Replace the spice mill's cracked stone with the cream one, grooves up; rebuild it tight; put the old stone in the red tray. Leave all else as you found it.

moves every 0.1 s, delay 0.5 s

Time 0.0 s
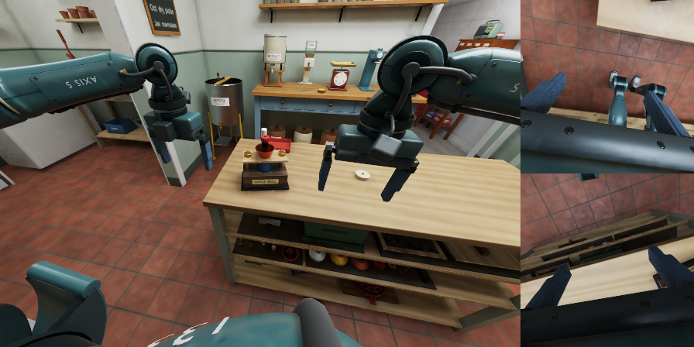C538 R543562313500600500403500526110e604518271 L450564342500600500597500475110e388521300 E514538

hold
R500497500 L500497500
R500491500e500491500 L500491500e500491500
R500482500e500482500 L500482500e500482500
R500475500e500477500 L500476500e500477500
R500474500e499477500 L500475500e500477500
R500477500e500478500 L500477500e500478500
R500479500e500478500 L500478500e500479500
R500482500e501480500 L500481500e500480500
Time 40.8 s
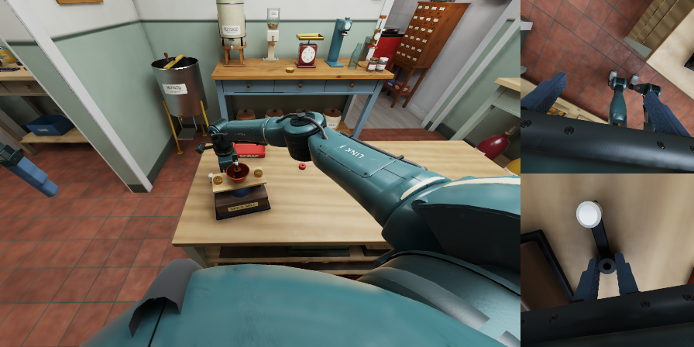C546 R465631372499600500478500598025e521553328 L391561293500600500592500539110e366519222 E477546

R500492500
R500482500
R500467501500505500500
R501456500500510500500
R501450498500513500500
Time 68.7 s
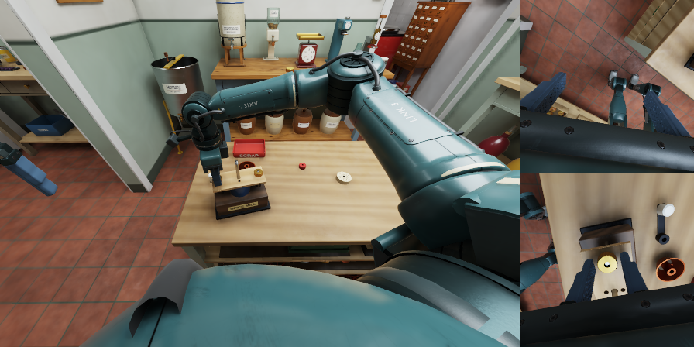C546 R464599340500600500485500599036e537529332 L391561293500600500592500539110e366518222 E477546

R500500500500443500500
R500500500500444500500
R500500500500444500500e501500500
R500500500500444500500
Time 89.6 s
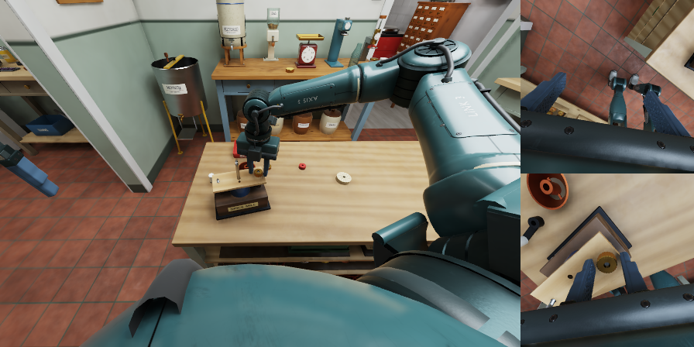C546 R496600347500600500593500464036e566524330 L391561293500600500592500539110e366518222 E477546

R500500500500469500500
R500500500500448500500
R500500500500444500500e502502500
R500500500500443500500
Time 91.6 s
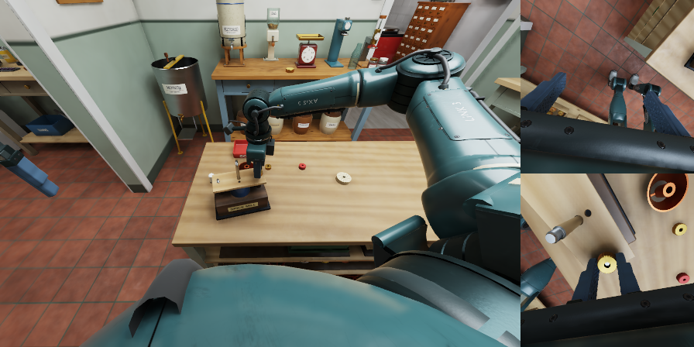C546 R495600347500600500512500599026e566528330 L391561293500600500592500539110e366519222 E477546

R500500500501444500500
R500500500501443500500e500500500
R500500500500443500500
R500500500500443500500
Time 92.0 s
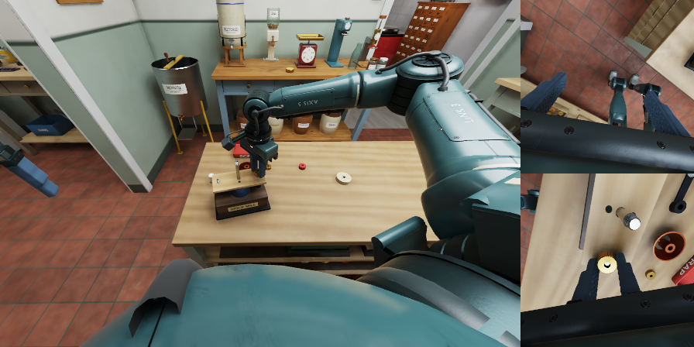C546 R495600347500600500427500569026e567529330 L391561293500600500592500539110e366519222 E477546

R500500500500444500500
R500500500500444500500e500500500
R500500500500448500500
R500500500500467500500
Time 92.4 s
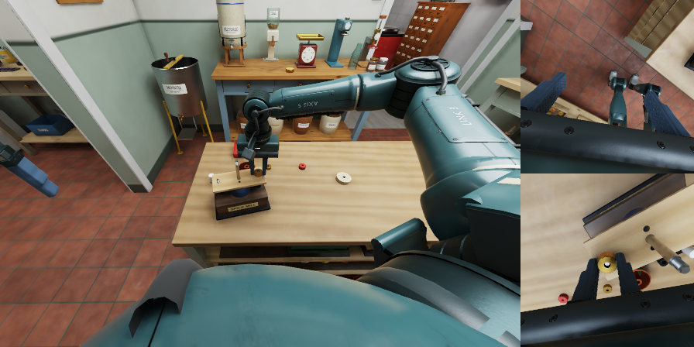C546 R496600347500600500400500493026e567530330 L391561293500600500592500539110e366519222 E477546

hold
hold
hold
R500500500500523500511
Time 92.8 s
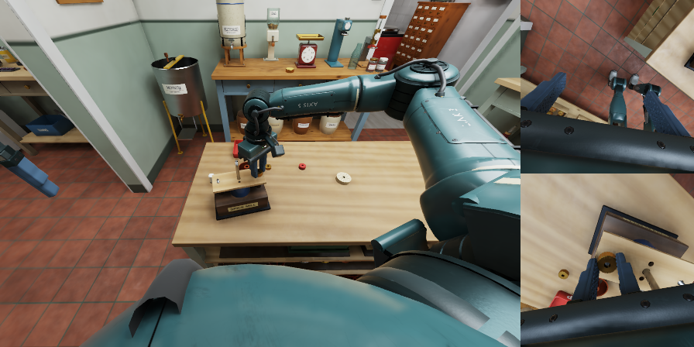C546 R496600347500600500431500428026e567531330 L391561293500600500592500539110e366519222 E477546

R500500500500546500500
R500500500500555500500e498497500
R500500500500557500500
R500499500500556500500
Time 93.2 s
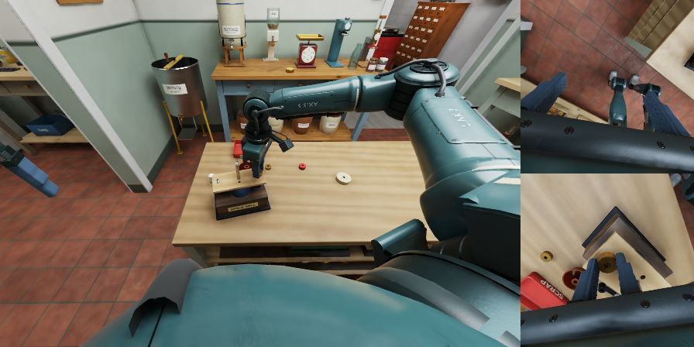C546 R496600347500600500464500407026e567531330 L391562293500600500592500539110e366519222 E477546

R500500500500556500500
R500500500500557500500e498496500
R500500500500557500500
R500499500500556501500
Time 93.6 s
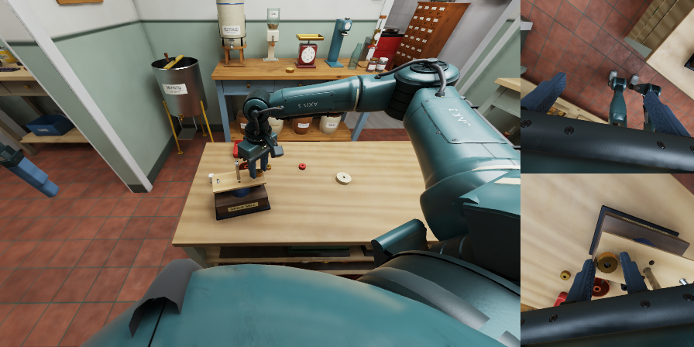C546 R496600347500600500422500438037e567531330 L390561293500600500592500539110e366519222 E477546

R500500500500556501500e499498500
R500500500500556500500
R500500500499556500500
R500500500499556500500e500495499
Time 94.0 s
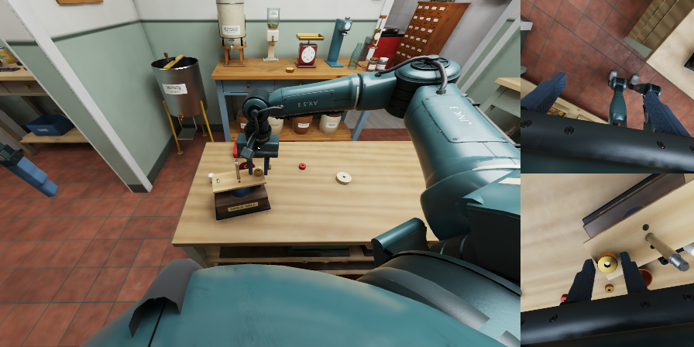C546 R496600347500600500401500517037e567530330 L390561293500600500592500539110e366518222 E477546

R500500500500556500500
R500499500500556500500
R500500500500548500464
R500500500500510500500
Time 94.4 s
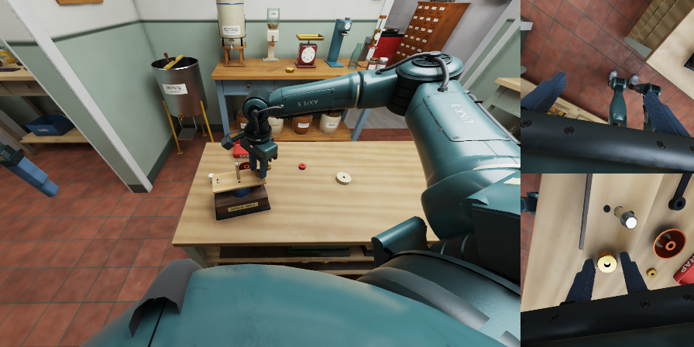C546 R495600347500600500446500584037e567529330 L391561293500600500592500539110e366519222 E477546

R500500500500469500500
R500500500500448500500e501500500
R500500500500444500500
R500500500500443500500
